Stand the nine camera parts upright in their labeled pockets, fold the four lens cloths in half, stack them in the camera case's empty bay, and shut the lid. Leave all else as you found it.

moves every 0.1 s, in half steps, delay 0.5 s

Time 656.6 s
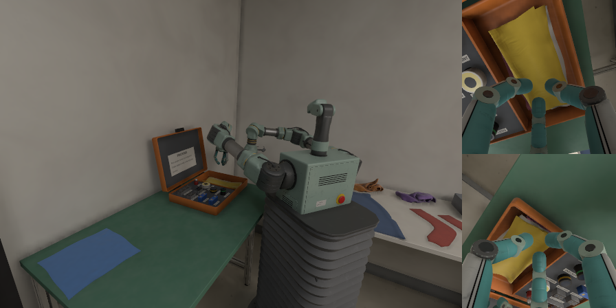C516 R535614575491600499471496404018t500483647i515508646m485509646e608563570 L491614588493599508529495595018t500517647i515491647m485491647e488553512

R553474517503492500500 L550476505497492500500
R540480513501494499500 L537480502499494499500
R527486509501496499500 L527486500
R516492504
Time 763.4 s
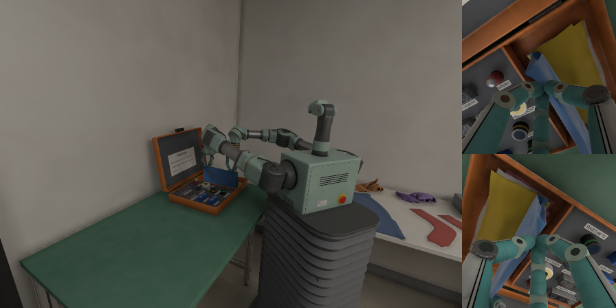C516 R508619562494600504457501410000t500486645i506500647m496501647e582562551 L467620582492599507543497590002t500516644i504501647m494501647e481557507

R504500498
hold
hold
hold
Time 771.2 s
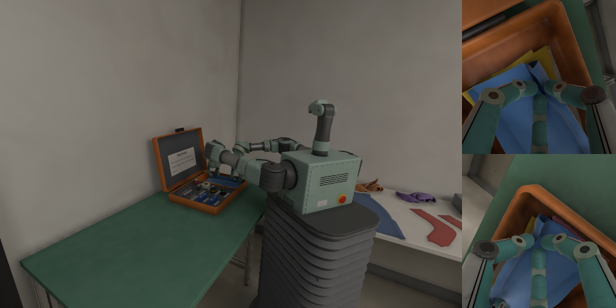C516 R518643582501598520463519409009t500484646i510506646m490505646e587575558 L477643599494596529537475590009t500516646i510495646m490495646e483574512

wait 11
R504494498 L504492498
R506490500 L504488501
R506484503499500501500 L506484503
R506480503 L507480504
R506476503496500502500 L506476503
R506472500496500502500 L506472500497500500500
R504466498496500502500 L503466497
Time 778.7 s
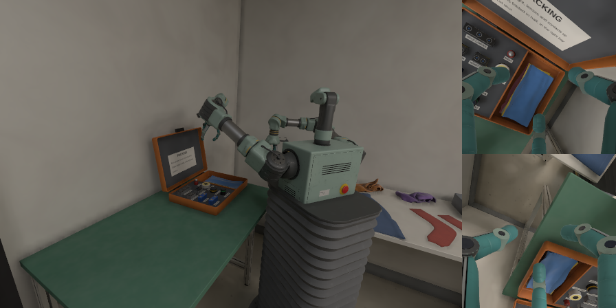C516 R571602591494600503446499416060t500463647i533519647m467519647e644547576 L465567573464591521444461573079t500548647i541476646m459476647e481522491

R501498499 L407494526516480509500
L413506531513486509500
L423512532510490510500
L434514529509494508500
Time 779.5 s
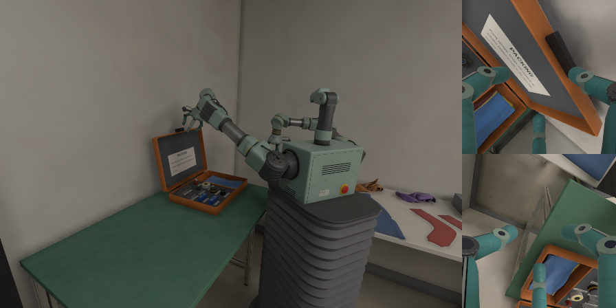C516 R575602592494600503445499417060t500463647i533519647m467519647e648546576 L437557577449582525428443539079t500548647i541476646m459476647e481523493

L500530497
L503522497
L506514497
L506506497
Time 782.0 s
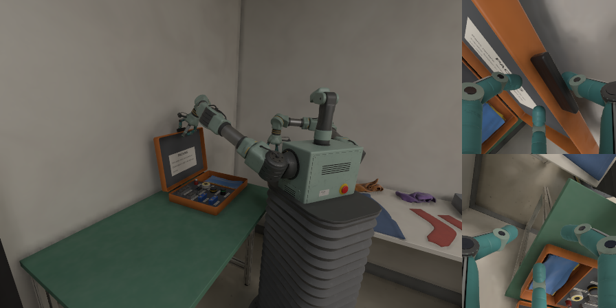C516 R575602592494600503445499417060t500463647i533519647m467519647e648546576 L430565580447581525427441535043t500534645i524486643m477487644e480530497

L553484473494500486500t500507502i508497502m492497501
L551488474494500486500i498500499m502501499
L551492474492500488500t500499499i495502498
L551494474492500488500t500497499
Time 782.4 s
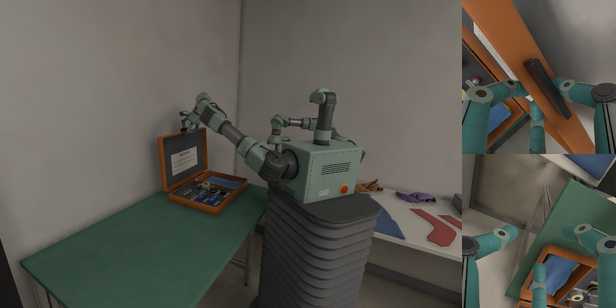C516 R574602592494600503445499417060t500463647i533519647m467519647e648546576 L434564578451584524425445537023t500524643i514489642m486489643e481528496

L550494476494500489500t500495498m502501499
L547494476495500487500t500495499
L543496477495500490500t500494499i499500500m501500500
L538496480497500492500t500495499
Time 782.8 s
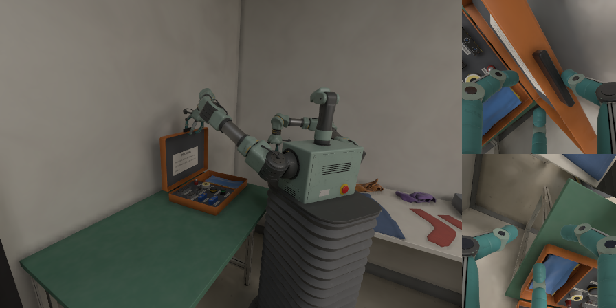C516 R575602592494600503445499417060t500463647i533519647m467519647e648546576 L443561574458588521420453539057t500539649i531483647m469483647e481524493

L531498485497500494500t500496499
L522498488498500496500t500497499
L514498491t500497499
hold
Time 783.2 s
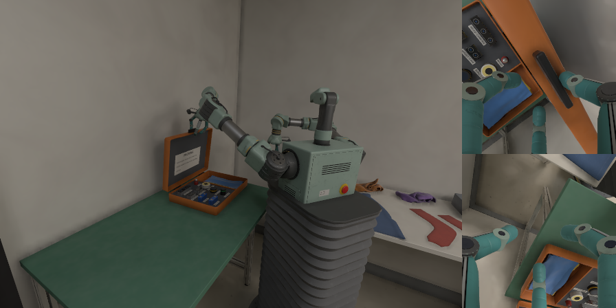C516 R575602592494600503445499417060t500463647i533519647m467519647e648546576 L451560570464592517417460540051t500535647i529484647m472484646e481521491

hold
Lt500499499
hold
hold
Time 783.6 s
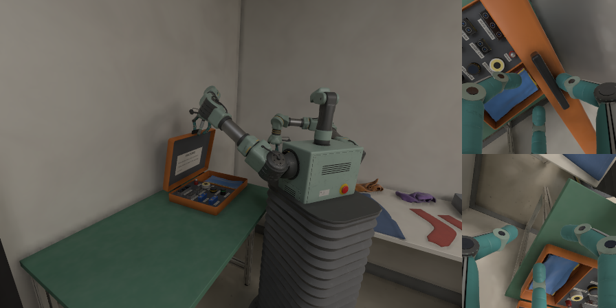C516 R575602592494600503445499417060t500463647i533519647m467519647e648546576 L456560568467593516416464541048t500532647i528484647m472484647e481520489

L506498497t500501501i496503500m505503500
L510498495t500502501
L517498491i496503500m505503500
L522500488i496502500m505503500
L529502483t500499500i499500500m501501500
L538504480500500503500t500492498i493504497m507504497
L544506476t500484494i483509491m516509491
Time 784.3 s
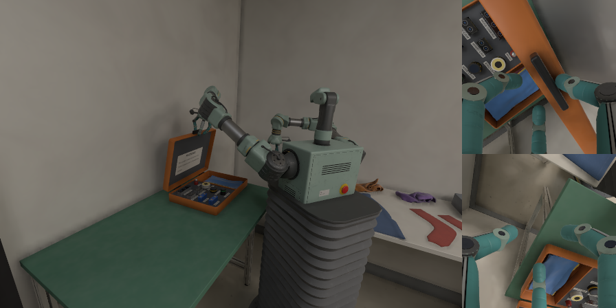C516 R575602592494600503445499417060t500463647i533519647m467519647e648546576 L456560567468593516416464541045t500531646i526485647m474485647e481520488

L551510474502500504500t500477490i475514485m525514484
L553512473503500506500t500482492i480512487m520512486
L554516474503500506500t500487495i487508493m513508493
L554516474503500506500t500493499i494504499m506504499
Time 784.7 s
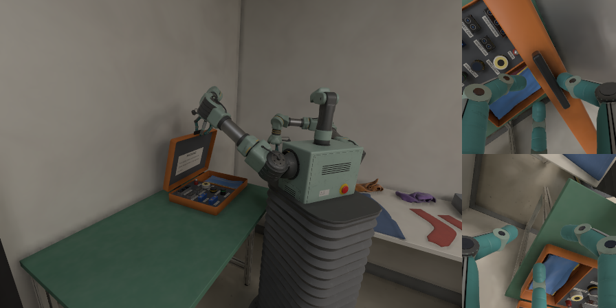C516 R575602592494600503445499417060t500463647i533519647m467519647e648546576 L460561566467593516416464541039t500533647i522487646m479488647e480520487

L554518474503500506500t500497500i499501501m502502501
L551522474503500506500t500499500i502499502m499500501
L547522476t500499500i502499502m499500502
L542520479502500504500t500499501i502499503m498500503
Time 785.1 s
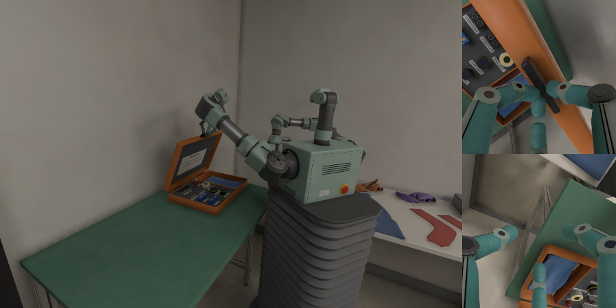C516 R575602592494600503445499417060t500463647i533519647m467519647e648547576 L468563562465592517417461540005t500518642i506496638m494496638e478519483

L536518482502500504500t500500502i503499503m497499503
L529514486t500501501i503499502m496499502
L522512488
L514506491t500502500i507496501m491496501
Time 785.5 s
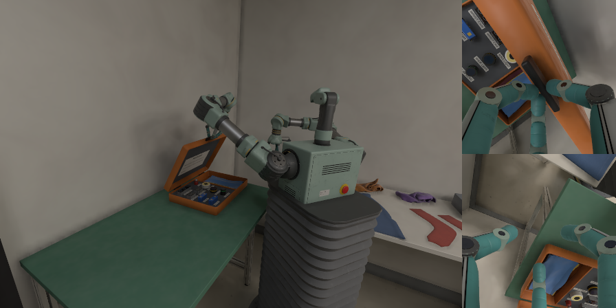C516 R575602592494600503445499417060t500463647i533519647m467519647e648547576 L476567558461590519419457539008t500519644i508495641m494495641e477518480

Li507496501m492496501
Lt500503501i508496502m491495502
Lm495498501
Lt500502501m497499501
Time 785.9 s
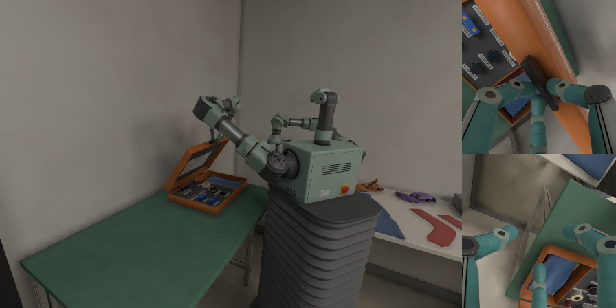C516 R575602592494600503445499417060t500463647i533519647m467519647e648547576 L481570555459589520420455539012t500519645i510493644m491494644e476519479

hold
L501498499501500501500
Lt500512500
Lt500518502
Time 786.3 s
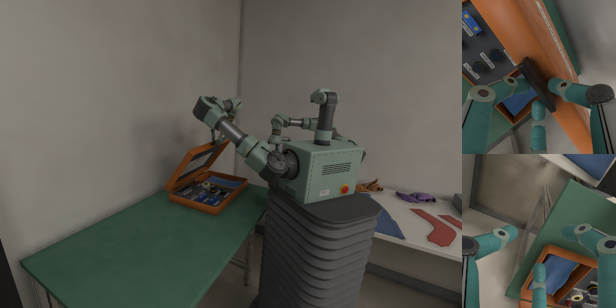C516 R575602592494600503445499417060t500463647i533519647m467519647e648547576 L483571554459589520420455539027t500522646i518489646m482489646e476519479

Lt500521503
Lt500521501
Lt500522499
Lt500522498
Lt500519497
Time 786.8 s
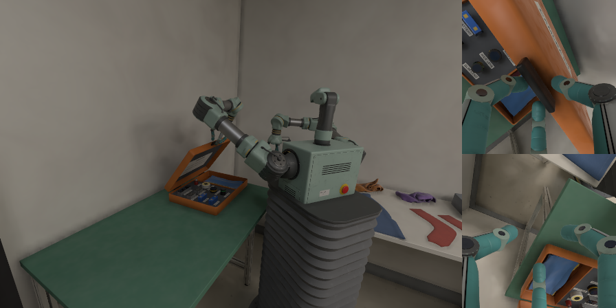C516 R575602592494600503445499417060t500463647i533519647m467519647e648547576 L483571554459589520420455539032t500526647i520488647m480488647e476519479

Lt500514498
Lt500511498
Lt500508499
Lt500507499
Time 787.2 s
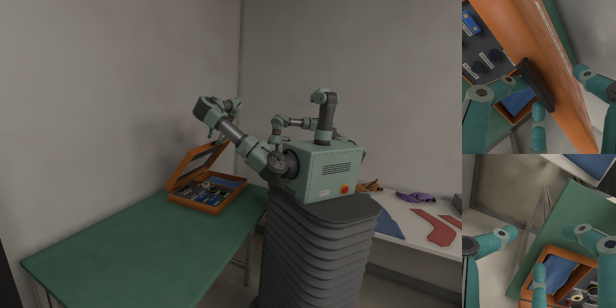C516 R575602592494600503445499417060t500463647i533519647m467519647e648547576 L483571554459589520420454539053t500557648i520488647m480488647e476519479

Lt500507499
Lt500507498
Lt500507498
Lt500507497
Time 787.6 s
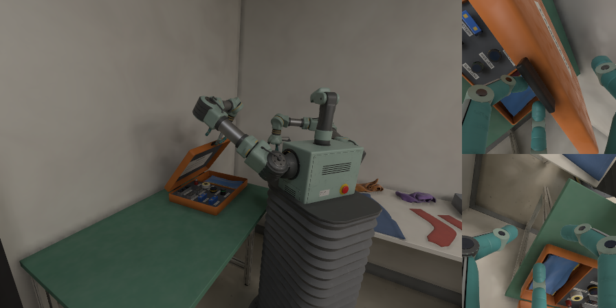C516 R575602592494600503445499417060t500463647i533519647m467519647e648547576 L483571554459589520420454539066t500576646i520488647m480488647e476519479

Lt500507498
Lt500506498
Lt500506497
L499496499t500508495
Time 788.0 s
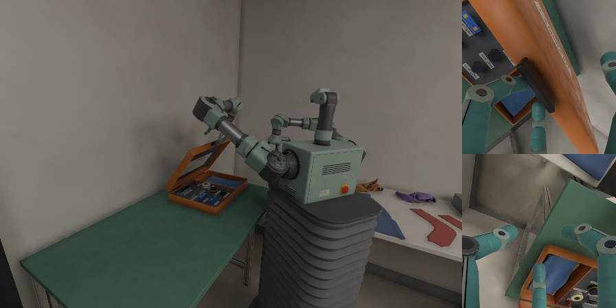C516 R575602592494600503445499417060t500463647i533519647m467519647e648547576 L483571554459589520420454539072t500585644i520488647m480488647e476519479

Lt500508495
hold
L501498499
R501498499 Lm500501500
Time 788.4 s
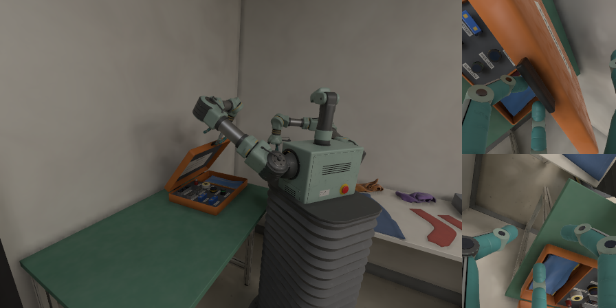C516 R575602592494600503445499417060t500463647i533519647m467519647e648547576 L483571554459589520420454539078t500594641i520488647m480488647e476519479

hold
L503500497
L504502496
L508508494
L512512492
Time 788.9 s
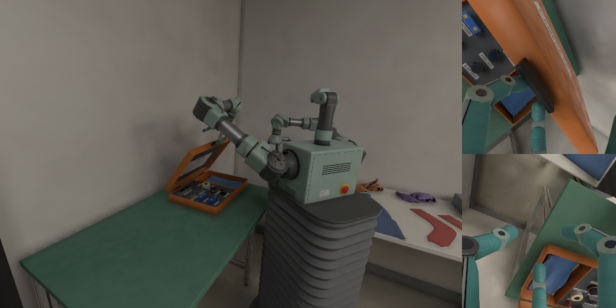C516 R575602592494600503445499417060t500463647i533519647m467519647e648547576 L483571554459589520420454539084t500603636i520487647m480487647e476519479

L518516489
L522520488500500503500
L526524486
L531530485
L535532483501500501500
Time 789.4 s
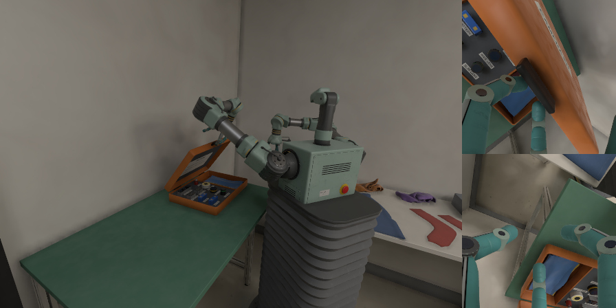C516 R575602592494600503445499417060t500463647i533519647m467519647e648547576 L483572554459589520420454539084t500603636i520488647m480488647e476519479

L536534482503500503500
L536534482
L535538480
L538542480500500503500
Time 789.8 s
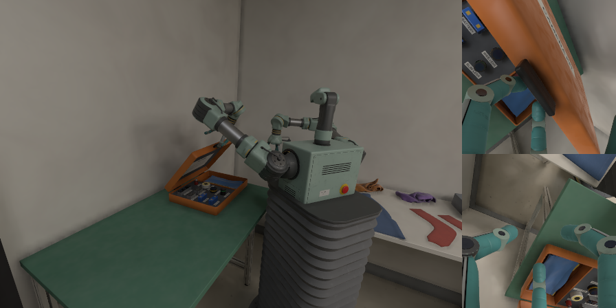C516 R575602592494600503445499417060t500463647i533519647m467519647e648547576 L486575553458589520420454539084t500603636i520488647m480488647e475520480

L538544480
L536544482502500504500
L533546482
L533548482
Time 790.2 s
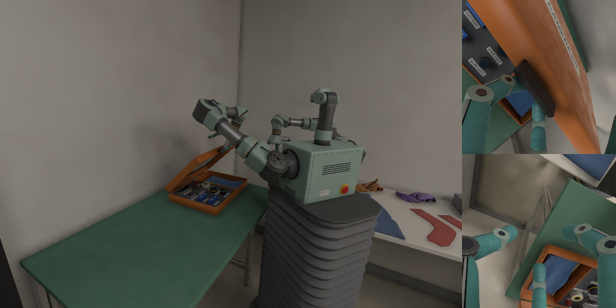C516 R575602592494600503445499417060t500463647i533519647m467519647e648547576 L492581550457588521421452538084t500603636i520488647m480488647e475522481

L532550483501500501500
L531550485
L528550485502500504500
L528552485
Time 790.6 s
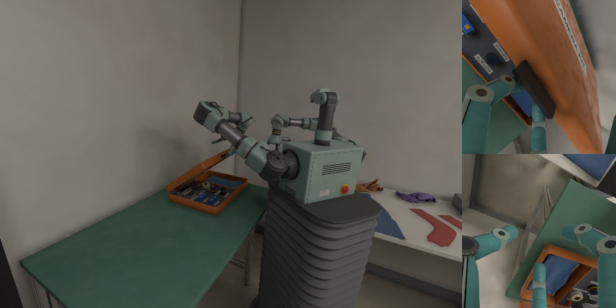C516 R575602592494600503445499417060t500463647i533519647m467519647e648547576 L498589547455587521422451538084t500603636i520488647m480488647e476524485

L525552485
L524554486501500501500
L522554488
L521556487503500503500
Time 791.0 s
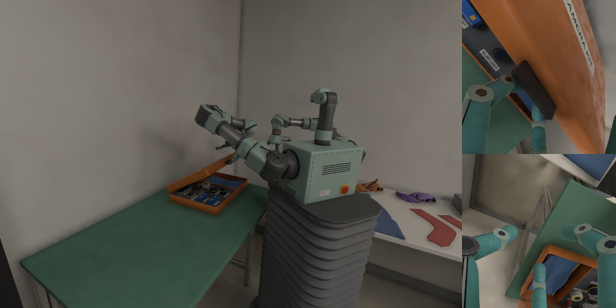C516 R575602592494600503445499417060t500463647i533519647m467519647e648547576 L503597545454586522422449537084t500603636i520488647m480488647e476528490

L519556488
L518556489502500504500
L515558490
L514556491
